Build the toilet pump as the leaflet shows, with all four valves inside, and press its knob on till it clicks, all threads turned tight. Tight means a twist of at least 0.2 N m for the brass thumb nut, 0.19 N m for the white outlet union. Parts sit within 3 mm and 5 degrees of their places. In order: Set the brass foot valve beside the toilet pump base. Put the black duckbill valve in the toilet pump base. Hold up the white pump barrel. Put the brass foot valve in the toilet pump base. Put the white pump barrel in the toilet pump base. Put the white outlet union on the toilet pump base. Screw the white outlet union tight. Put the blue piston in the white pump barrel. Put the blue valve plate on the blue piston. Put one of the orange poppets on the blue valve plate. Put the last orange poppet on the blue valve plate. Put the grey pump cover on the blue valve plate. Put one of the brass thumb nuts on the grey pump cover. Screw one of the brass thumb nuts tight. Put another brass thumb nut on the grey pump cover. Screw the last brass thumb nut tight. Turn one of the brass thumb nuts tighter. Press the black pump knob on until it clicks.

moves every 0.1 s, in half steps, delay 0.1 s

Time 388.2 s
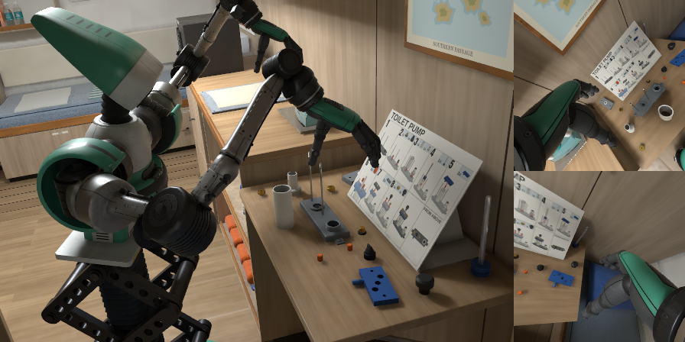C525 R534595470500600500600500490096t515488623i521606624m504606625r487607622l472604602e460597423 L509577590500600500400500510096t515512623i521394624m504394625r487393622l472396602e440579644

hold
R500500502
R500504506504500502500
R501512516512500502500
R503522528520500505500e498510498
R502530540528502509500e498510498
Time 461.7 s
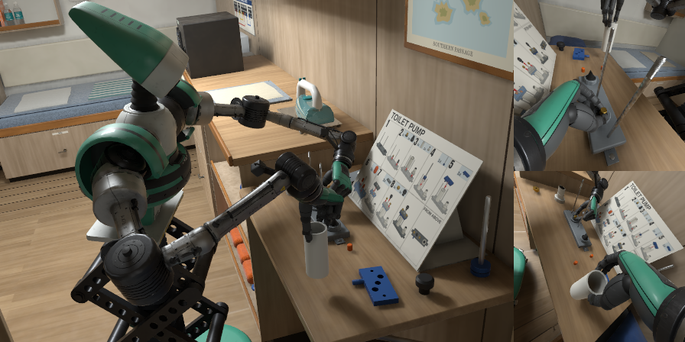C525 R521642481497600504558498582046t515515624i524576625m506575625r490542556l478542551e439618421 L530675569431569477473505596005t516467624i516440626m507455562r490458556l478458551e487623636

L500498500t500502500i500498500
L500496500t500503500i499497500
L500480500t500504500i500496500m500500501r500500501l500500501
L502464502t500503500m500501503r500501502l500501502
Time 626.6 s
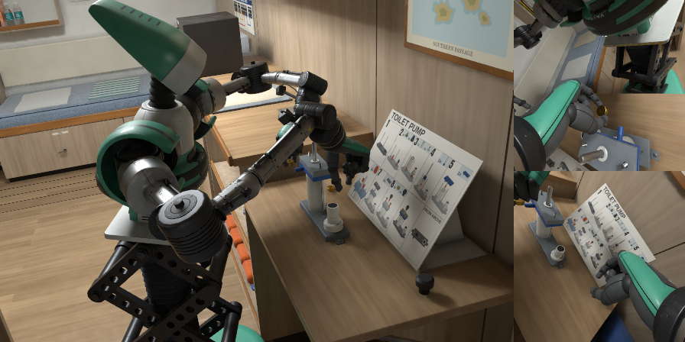C525 R539623498501600500571499570010t515529624i515565625m507543574r490540566l478539559e464600424 L515634557499600501565500576010t515470624i516435625m507455563r490457556l478458551e495596645

L578474464e543484440
L576498502e524498465
L561510525498500498500e506506490
L539510526e502504498
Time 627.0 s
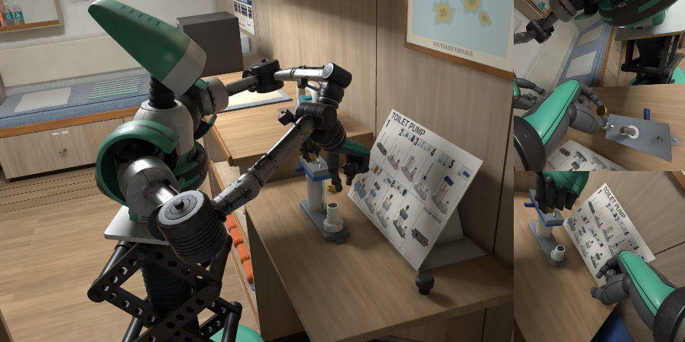C525 R539623498501600500571499570010t515529624i515565625m507543574r490540566l478539559e464600424 L528631553499600501565500576010t515470624i516435625m507455563r490457556l478458551e501594637

L519506517
L508504508
hold
hold
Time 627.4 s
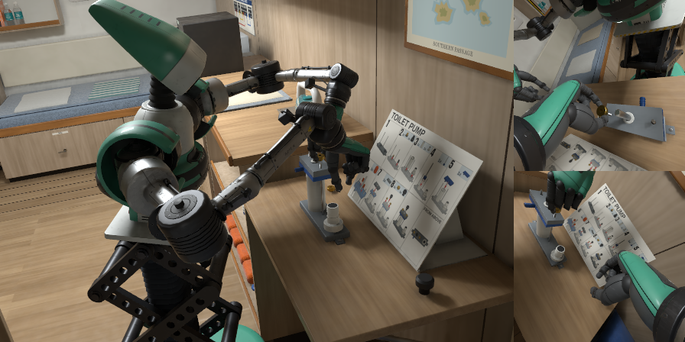C525 R539623498501600500571499570010t515529624i515565625m507543574r490540566l478539559e464600424 L532632556500600501565500576010t515470624i516435625m507455563r490457556l478458551e501595637

L500498500
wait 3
L500502502
L502506502500500502500
L502510504
L500510502500500502500
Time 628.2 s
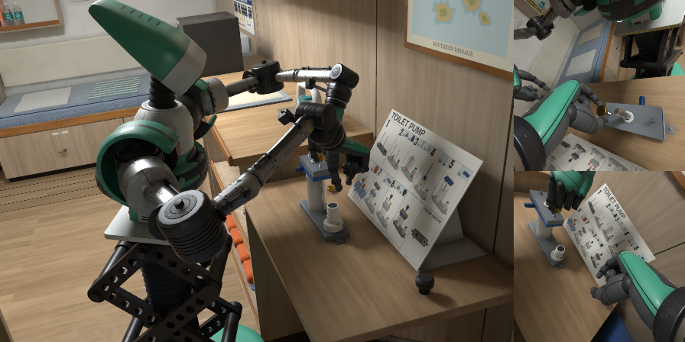C525 R539623498501600500571499570010t515529624i515565625m507543574r490540566l478539559e464600424 L533633557499600501565500576010t515470624i516435625m507455563r490457556l478458551e501595637

L500512502
L500512500
L500512500
L500510500
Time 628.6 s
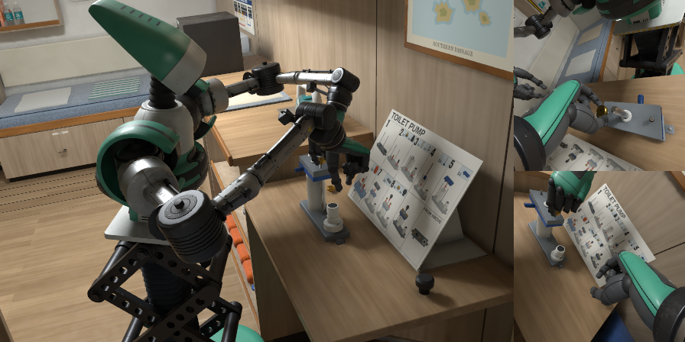C525 R539623498501600500571499570010t515529624i515565625m507543574r490540566l478539559e464600424 L533636557499600501565500576010t515470624i516435625m507455563r490457556l478458551e501596637

L500510500
L500512500
L500510500
hold
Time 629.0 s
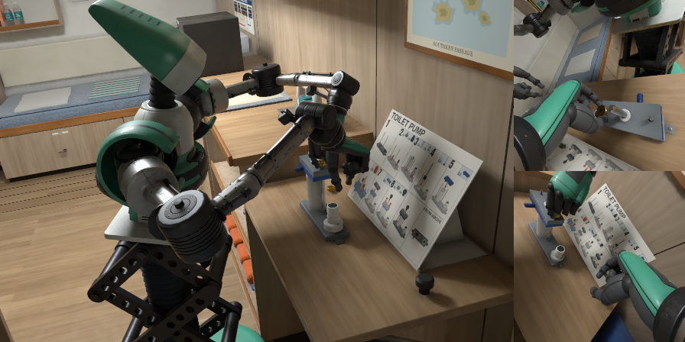C525 R539623498501600500571499570010t515529624i515565625m507543574r490540566l478539559e464600424 L533638557499600500565500576010t516470624i516435625m507455563r490457556l478458551e501597637

L500500500
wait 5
Lt501493498i501507498m500500501r500500501l500500501
Lt500503500i500497500m500500502r500501502
Lt500505500i500495500m500500503l500501502
Lr500501502
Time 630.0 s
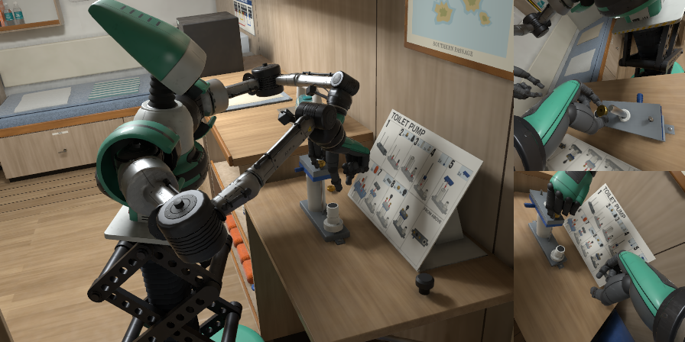C525 R539623498501600500571499570010t515529624i515565625m507543574r490540566l478539559e464600424 L533638557499600501565500576011t516471624i516434625m507455564r490457557l478458551e501597637

Lt501502500i499498500m500500502r500500502l501501502
L500498500m500500502r500500502
Lt502500500r500500502
Lt501497500i500504500m500500502l500500501
Lt501491499i501509499
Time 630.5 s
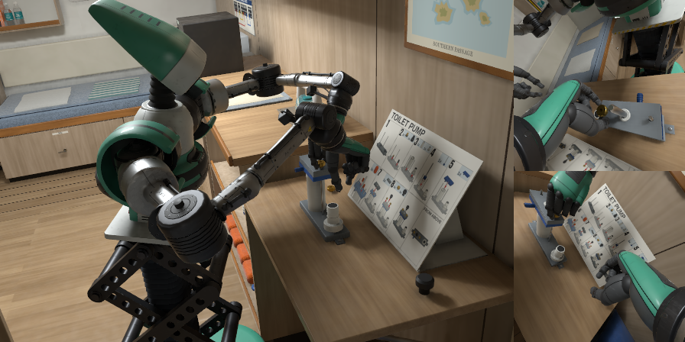C525 R539623498501600500571499570010t515529624i515565625m507543574r490540566l478539559e464600424 L533638557499600501565500576017t517474624i515430625m507455567r490458560l479459554e501597637

Lt500487498i502513498r500500501l500500501
Lt498489498i502512498m500500501
Lt497490497i502511497
Lt497490497i503511497
Lt496489497i504512496
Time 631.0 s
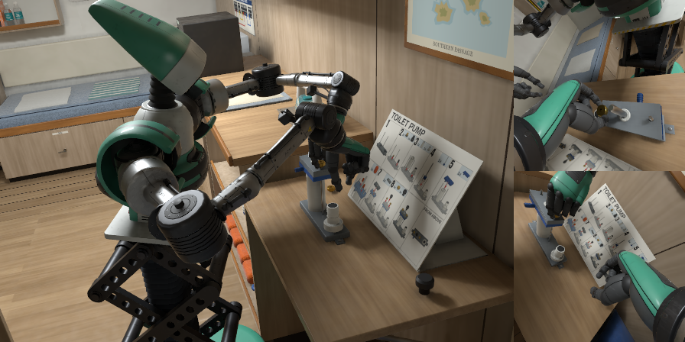C525 R539623498501600500571499570010t515529624i515565625m507543574r490540566l478539559e464600424 L533638557499600501565500576010t516470624i516435625m507455569r490458561l478459555e501597637

Lt495488498i504512497
Lt495487498i504513497r500500501
Lt496486498i504513497m500500501l500500501
Lt498486498i503514497
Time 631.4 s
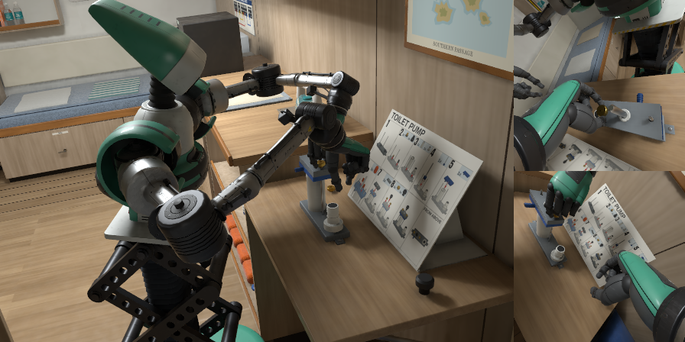C525 R539623498501600500571499570010t515529624i515565625m507543574r490540566l478539559e464600424 L533638557499600501565500576008t509468624i522436626m507455569r490458562l478459555e501597637

Lt500486497i501514496
Lt497497499i503504499
Lt496500500i504501499
Lt496502500i504499499l501500500
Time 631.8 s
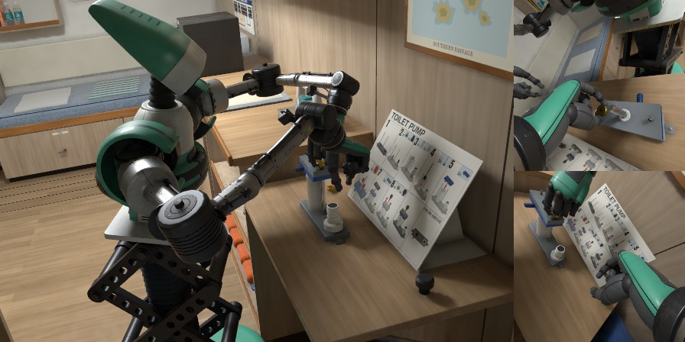C525 R539623498501600500571499570010t515529624i515565625m507543574r490540566l478539559e464600424 L533638557499600501565500576002t502464624i529439625m507455570r490458562l478459556e501597637

Lt499504500i501497500
Lt506507500i494493500
Lt513508500i487492500
Lt516506500i485494500
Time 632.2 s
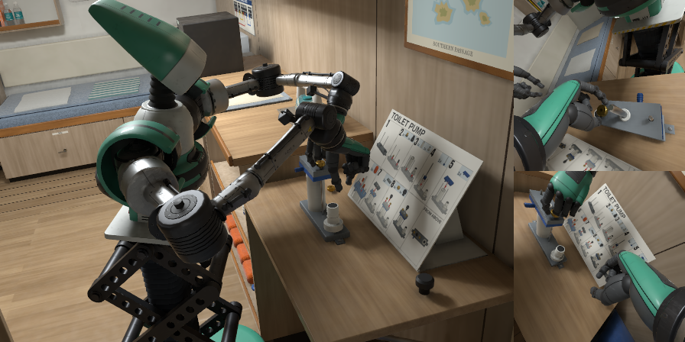C525 R539623498501600500571499570010t515529624i515565625m507543574r490540566l478539559e464600424 L533638557499600501565500576008t501468624i530436625m507455570r490458562l479459556e501597637

Lt512502500i490500500
Lt506495499i496506499
Lt501489498i500512498
Lt500487498i501513498
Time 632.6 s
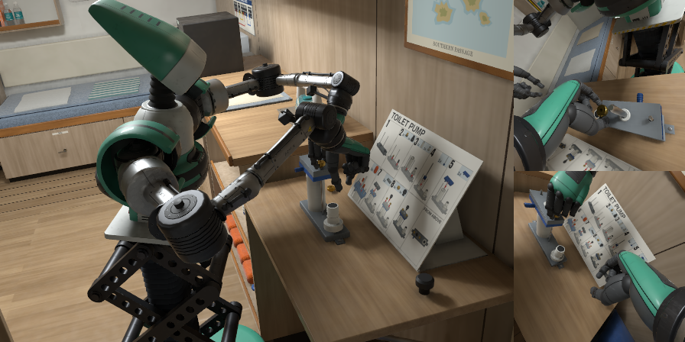C525 R539623498501600500571499570010t515529624i515565625m507543574r490540566l478539559e464600424 L533638557499600501565500576014t517472624i515433625m507455570r490458562l479459556e501597637

Lt497490498
Li502511497
Lt497489497i504511497
Lt496489497i505512497
Lt495487497i506512497
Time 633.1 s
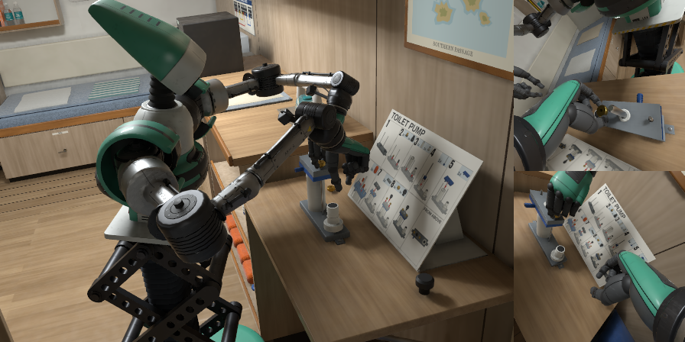C525 R539623498501600500571499570010t515529624i515565625m507543574r490540566l478539559e464600424 L533638557499600500565500576010t515470624i516435625m507455570r490458562l479459556e501597637

Lt495486497i504513496
Lt496486498i503514497
Lt498486498
Lt501487498i500513497
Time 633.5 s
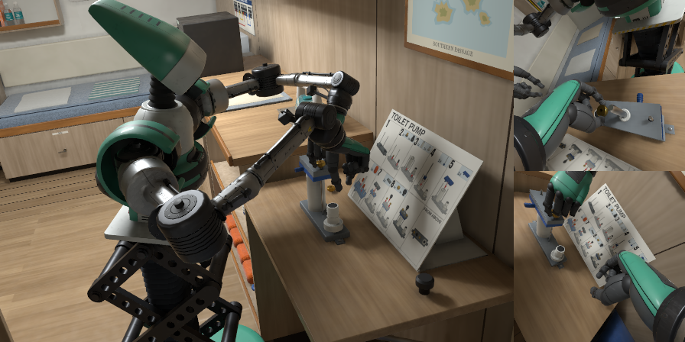C525 R539623498501600500571499570010t515529624i515565625m507543574r490540566l478539559e464600424 L533638557499600501565500576005t505466624i526437626m507455570r490458562l479459556e501597637

Lt496499500i503502499
Lt496502500i505500499
Lt497504500i503498499
Lt503506500i498495500
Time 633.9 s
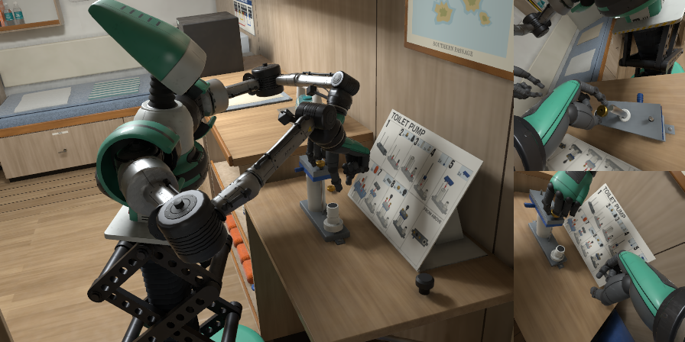C525 R539623498501600500571499570010t515529624i515565625m507543574r490540566l478539559e464600424 L533638557499600501565500576003t500465624i531439625m507455570r490458562l479459556e501597637

Lt510508500i490492500
Lt515507500i485493500
Lt513504500i487497500
Lt508498499i493503499
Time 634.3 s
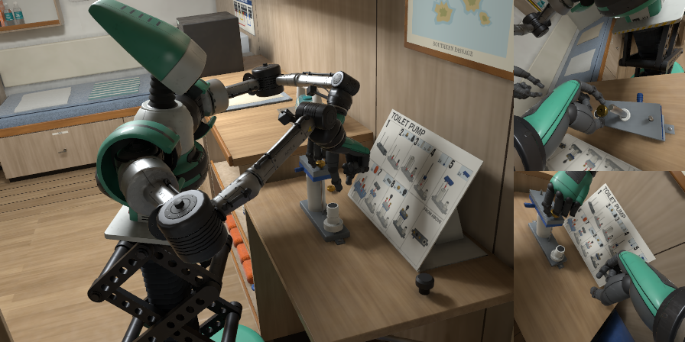C525 R539623498501600500571499570010t515529624i515565625m507543574r490540566l478539559e464600424 L533638557499600501565500576015t512473624i519431625m507455570r490458562l479459556e501597637

Lt504491498i499510498
Lt501487498i501513498
Lt498489498i501512498
Li502511498
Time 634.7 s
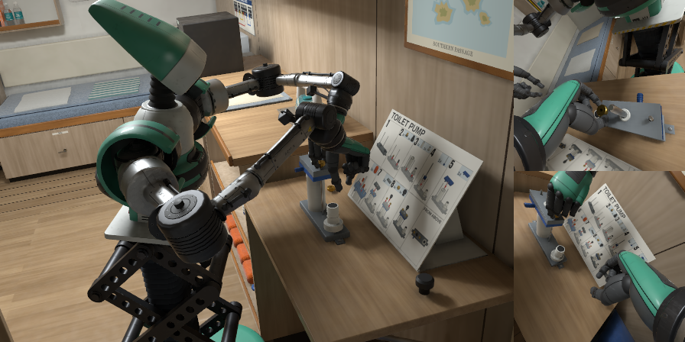C525 R539623498501600500571499570010t515529624i515565625m507543574r490540566l478539559e464600424 L533638557499600501565500576010t516469624i515435625m507455570r490458562l479459556e501597637

Lt497490497i503511497
Lt496489497i504511497
Lt495488497i505512496
Lt495487498i505513497
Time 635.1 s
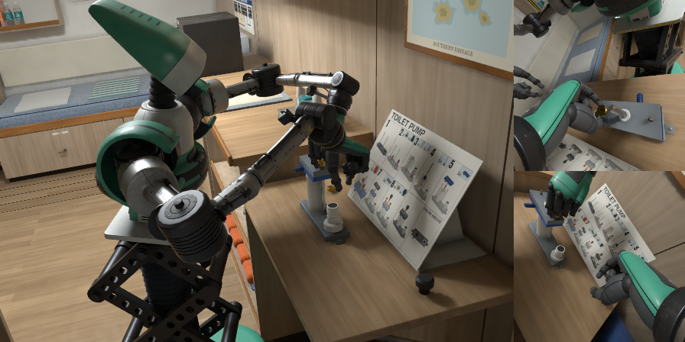C525 R539623498501600500571499570010t515529624i515565625m507543574r490540566l478539559e464600424 L533638557499600501565500576009t512469624i519435625m507455570r490458562l479459556e501597637

Lt496486498i504513497
Lt498486498i503513497
Lt500486498i501513497
Lt496498499i503503499
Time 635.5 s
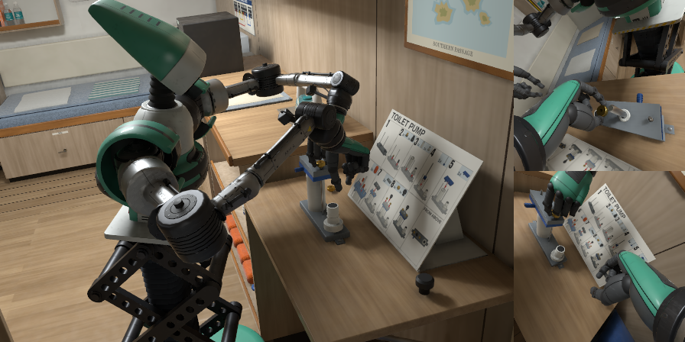C525 R539623498501600500571499570010t515529624i515565625m507543574r490540566l478539559e464600424 L533638557499600501565500576003t504465624i527439625m507455570r490458562l479459556e501597637

Lt496501500i504500500
Lt496503500i504498500
Lt500505500i500496500
L500500500t507507500i493493500
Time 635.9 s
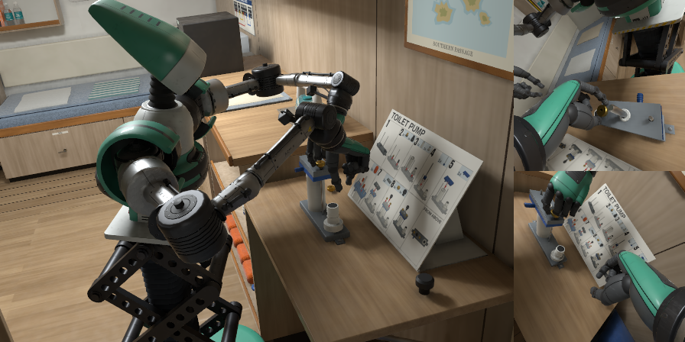C525 R539623498501600500571499570010t515529624i515565625m507543574r490540566l478539559e464600424 L533638557499600501565500576005t500467624i531438625m507455570r490458562l479459556e501597637

Lt514508500i486493500
Lt515506500i485495500
Lt511500499i491501499
Lt505493499i497507499
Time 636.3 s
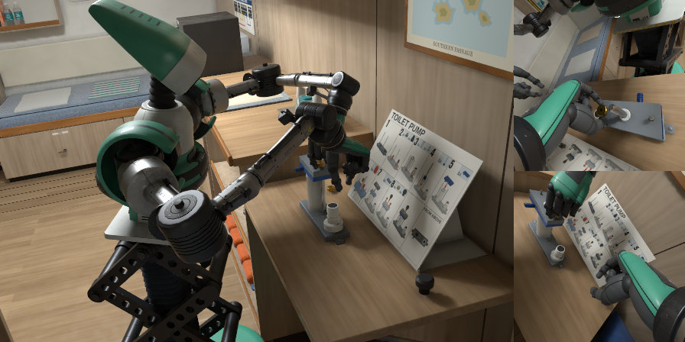C525 R539623498501600500571499570010t515529624i515565625m507543574r490540566l478539559e464600424 L533638557499600501565500576016t514474624i517431625m507455570r490458562l479459556e501597637

Lt502488498i501512498
Lt498489498i502512498
hold
Lt497490497
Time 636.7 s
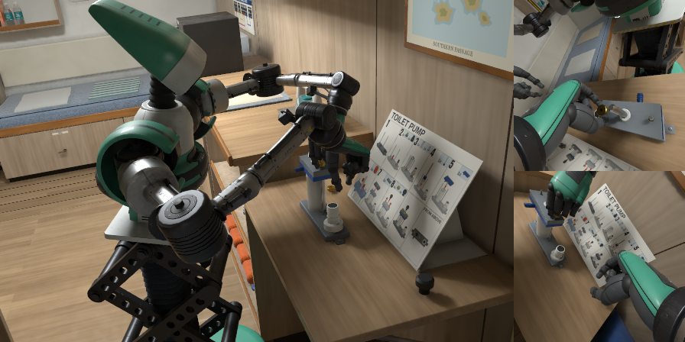C525 R539623498501600500571499570010t515529624i515565625m507543574r490540566l478539559e464600424 L533638557499600501565500576010t516470624i516435625m507455570r490458562l479459556e501597637

Lt496489497i503511496
Lt496488497i505512496
Lt495488498i505512497
Lt496487498i504513497
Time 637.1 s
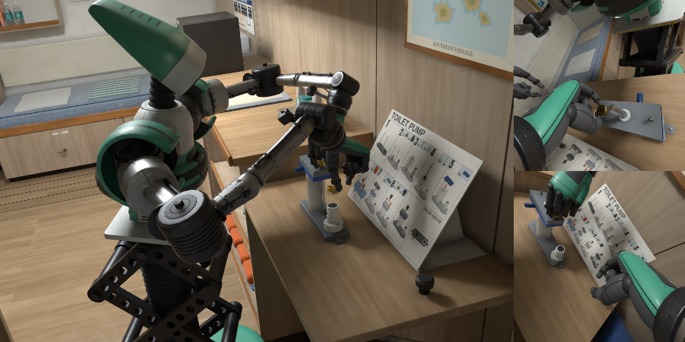C525 R539623498501600500571499570010t515529624i515565625m507543574r490540566l478539559e464600424 L533638557499600501565500576008t510468624i521436625m507455570r490458562l479459556e501597637

Lt498486498i503513497
Lt499486498i501514497
Lt496497500i503504500
Lt495500500i503501500
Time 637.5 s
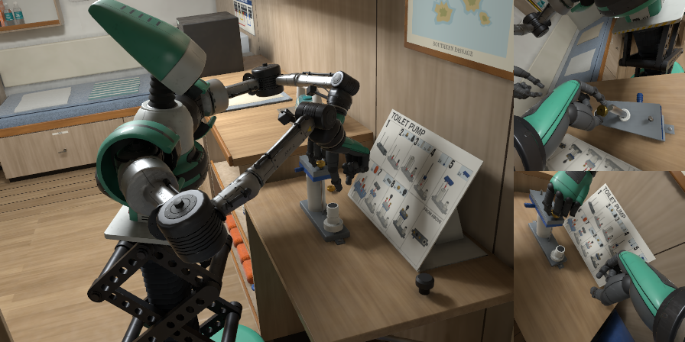C525 R539623498501600500571499570010t515529624i515565625m507543574r490540566l478539559e464600424 L533638557499600501565500576002t503464624i528439626m507455570r490458562l479459556e501597637

Lt495502500i504499499
Lt498503500i502498499
Lt505506500i496494500
Lt512508500i489492500
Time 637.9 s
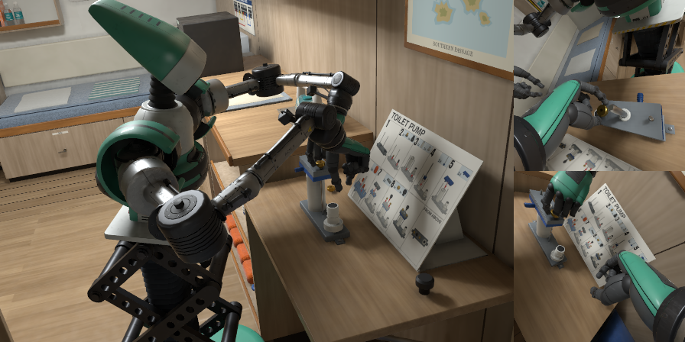C525 R539623498501600500571499570010t515529624i515565625m507543574r490540566l478539559e464600424 L533638557499600501565500576007t500467624i530437625m507455570r490458562l479459556e501597637

Lt516507500i485494500
Lt513503499i489498499
Lt507496499i494505499
Lt502490498i499510498
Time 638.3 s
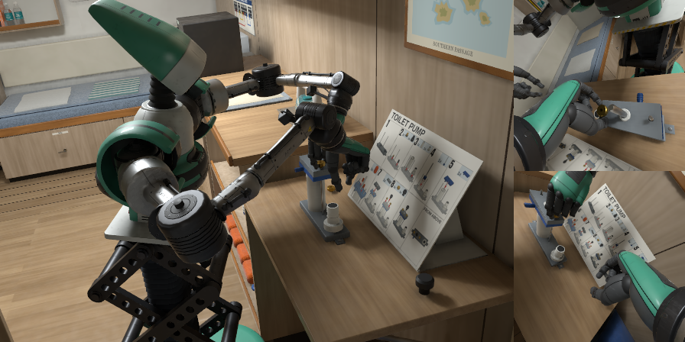C525 R539623498501600500571499570010t515529624i515565625m507543574r490540566l478539559e464600424 L533638557499600501565500576015t516473624i516432625m507455570r490458562l479459556e501597637

Lt500488498i501513498
Lt498490498
Lt497490498i502511498
Lt496489497i503511497
Lt496489497i505511497
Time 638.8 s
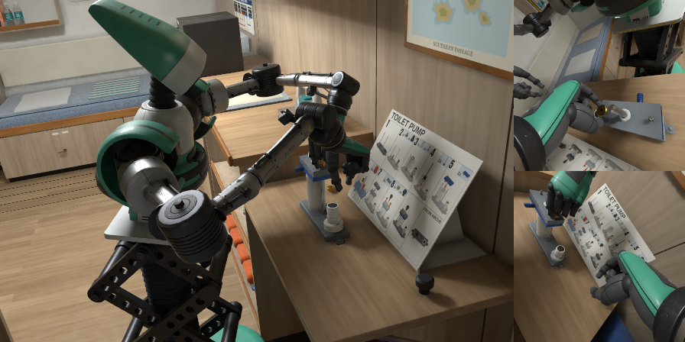C525 R539623498501600500571499570010t515529624i515565625m507543574r490540566l478539559e464600424 L533638557499600501565500576010t515470624i515435625m507455570r490458562l479459556e501597637

Lt496488497i506512497
Lt496487498i505513497
Lt497486498i504513497
Lt499486498i502513497
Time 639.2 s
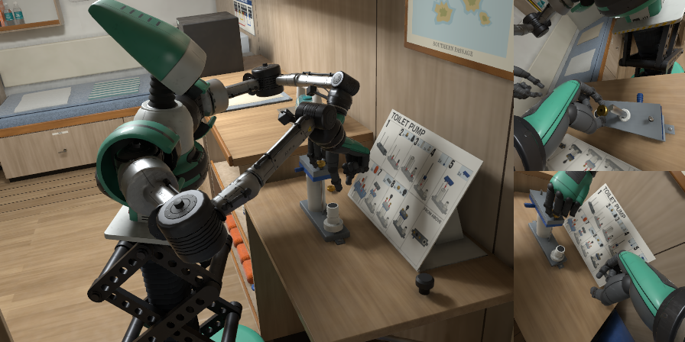C525 R539623498501600500571499570010t515529624i515565625m507543574r490540566l478539559e464600424 L533638557499600501565500576008t509468624i523436625m507455570r490458562l479459556e501597637

Lt500487498i500513497
Lt496498500i502502500
Lt495502500i504499499
Lt496503500i503498499
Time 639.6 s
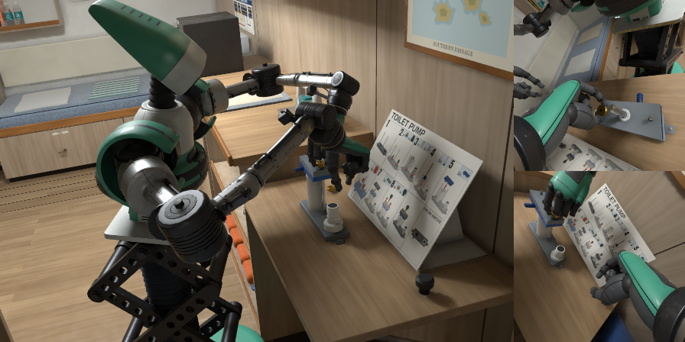C525 R539623498501600500571499570010t515529624i515565625m507543574r490540566l478539559e464600424 L533638557499600501565500576001t503464624i529440626m507455570r490458562l479459556e501597637

Lt501506500i498495500
Lt509508500i491493500
Lt515508500i486493500
Lt515505500i487496500
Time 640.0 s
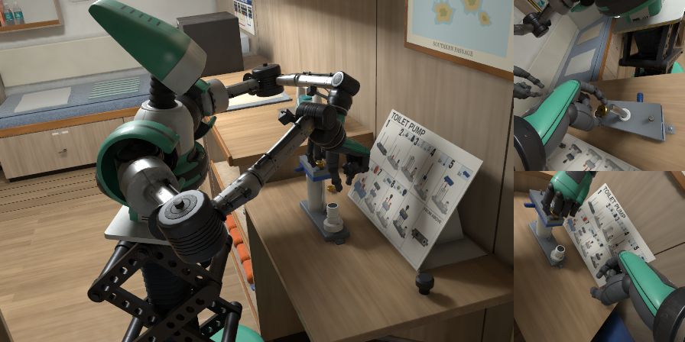C525 R539623498501600500571499570010t515529624i515565625m507543574r490540566l478539559e464600424 L533638557499600501565500576011t505471624i525434625m507455570r490458562l479459556e501597637

Lt509499499i492502499
Lt504492498i498508499
Lt501487498i501513498
Lt498489498i502512498
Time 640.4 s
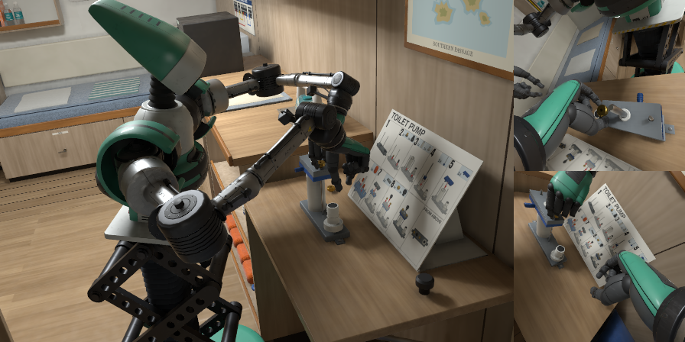C525 R539623498501600500571499570010t515529624i515565625m507543574r490540566l478539559e464600424 L533638557499600501565500576011t517471623i515434625m507455570r490458562l479459556e501597637

hold
Lt497490497i503511497
Lt497489497i504511497
Lt496488497i505512496
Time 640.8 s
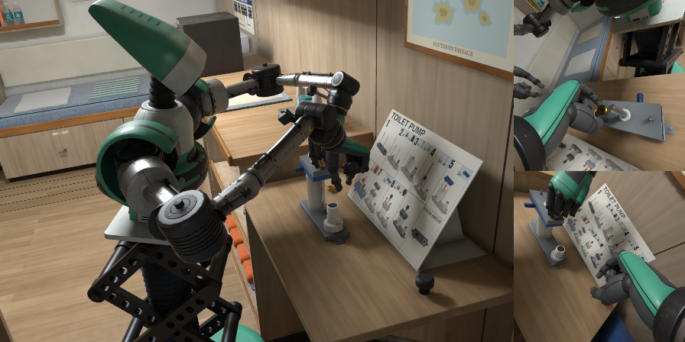C525 R539623498501600500571499570010t515529624i515565625m507543574r490540566l478539559e464600424 L533638557499600501565500576010t514470624i517435625m507455570r490458562l479459556e501597637

Lt496487498i505513497
Lt496486498i504513497
Lt498486498i502513497
Lt500486498i501513497
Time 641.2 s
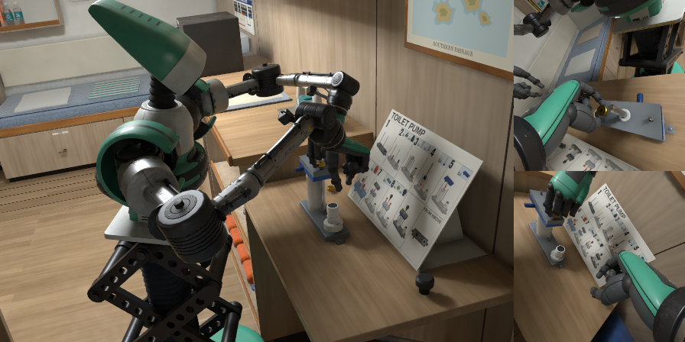C525 R539623498501600500571499570010t515529624i515565625m507543574r490540566l478539559e464600424 L533638557499600501565500576005t506467624i525438625m507455570r490458562l479459556e501597637

Lt497498500i503503500
Lt496501500i504501500
Lt495502500i503499499
Lt498504500i500497499
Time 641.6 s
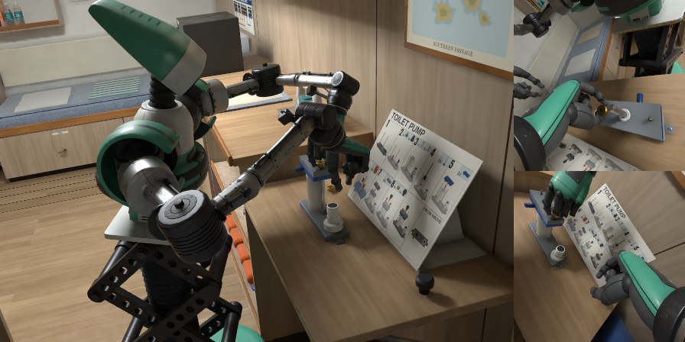C525 R539623498501600500571499570010t515529624i515565625m507543574r490540566l478539559e464600424 L533638557499600501565500576003t501465624i530439626m507455570r490458562l479459556e501597637

Lt505507500i494493500
Lt514508500i488492500
Lt516507500i485494500
Lt512502499i490499499
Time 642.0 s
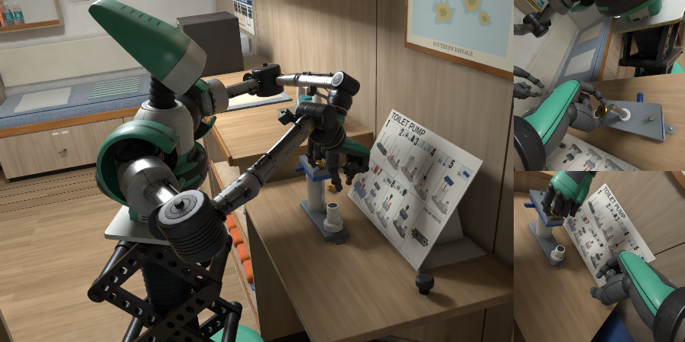C525 R539623498501600500571499570010t515529624i515565625m507543574r490540566l478539559e464600424 L533638557499600501565500576012t505471624i525433625m507455570r490458562l479459556e501597637

Lt506495499i496506499
Lt502489498i500511498
Lt500487498i501513498
Lt498490498
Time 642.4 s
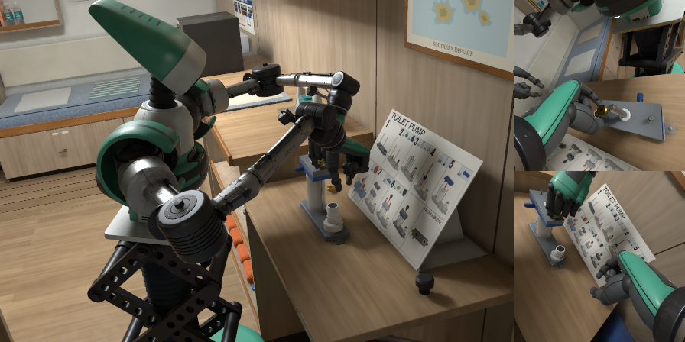C525 R539623498501600500571499570010t515529624i515565625m507543574r490540566l478539559e464600424 L533638557499600501565500576011t517471624i515434625m507455570r490458562l479459556e501597637

Lt497490497i503511497
Lt496489497i504511497
Lt496488497i505512497
Lt496487498i505512497
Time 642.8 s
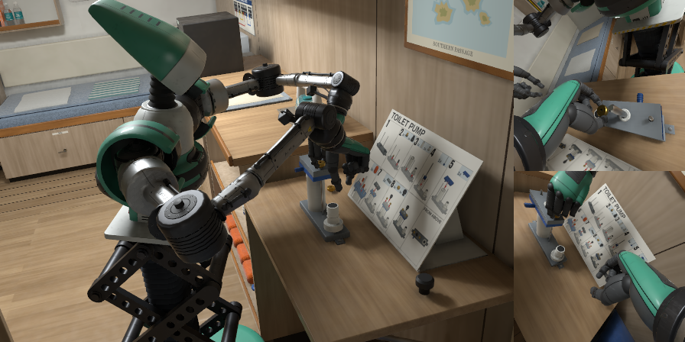C525 R539623498501600500571499570010t515529624i515565625m507543574r490540566l478539559e464600424 L533638557499600501565500576010t514470624i518435625m507455570r490458562l479459556e501597637

Lt496487498i504513497
Lt497486498i503513497
Lt499486498i501513497
Li500513497
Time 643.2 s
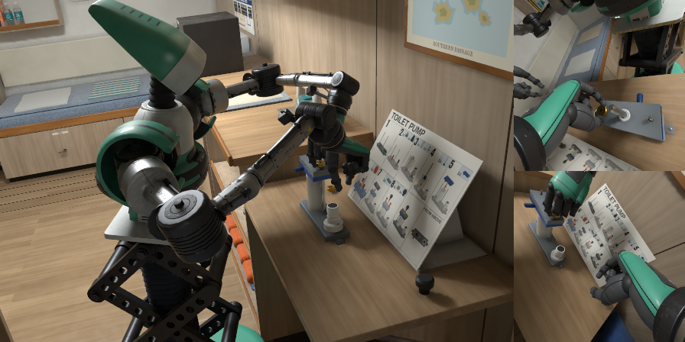C525 R539623498501600500571499570010t515529624i515565625m507543574r490540566l478539559e464600424 L533638557499600501565500576004t505465624i526438625m507455570r490458562l479459556e501597637

Lt496499499i503502499
Lt495502499i505499499
L500502500t497504500i503497500
Lt502506500i497495500
